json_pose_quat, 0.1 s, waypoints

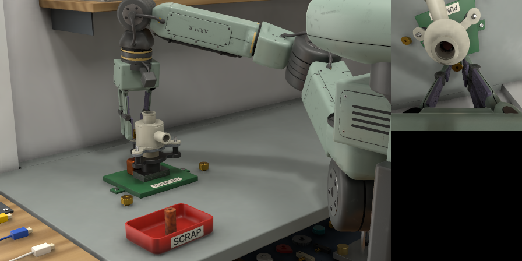R 805 0 107, 9 0 -100, 27 96 3, 25. Camera -213 703 444, 73 -63 -27, -65 -76 -1
{"arm": {"position": [0.805, 0.000, 0.107], "rotation": [0.046, 0.137, 0.989, 0.007], "gripper": 0.025}}

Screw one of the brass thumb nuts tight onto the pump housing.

{"arm": {"position": [0.828, -0.007, 0.110], "rotation": [0.099, 0.140, 0.985, 0.000]}}
